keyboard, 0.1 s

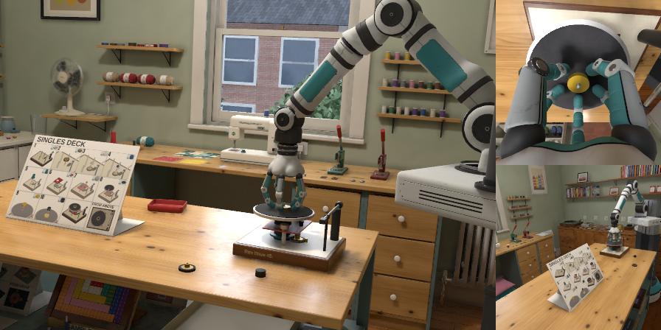R 127 394 1594, 0 100 0, 29 0 -96, 52, tips 0 -34 146, 32 -10 146, 20 27 147, -20 27 147, -32 -10 146. Base. Camera 538, 1 17 98, 100 -5 0

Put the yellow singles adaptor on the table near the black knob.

> x1
